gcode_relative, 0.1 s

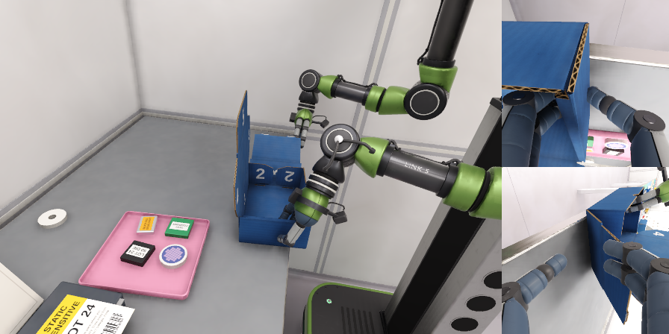R 381 -193 68, 9 87 -49, -3 49 87, 38, tips 0 -29 145, 12 27 147, -12 27 147. L 395 176 36, 38 -9 -92, 3 100 -8, 3, tips 0 8 143, 12 -13 146, -12 -11 146. Base. Camera 412 665 512, 11 -84 -53, -98 -17 6

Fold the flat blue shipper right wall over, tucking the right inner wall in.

T1 G91 G1 X3.7 Y15.3 Z10.3 A1.1 B-0.1 C0.0 S38.8
T1 M100 (middle) 0.0 1.1 -1.0
T2 G91 G1 X0.0 Y0.0 Z0.0 A0.0 B0.0 C0.0 S0.0
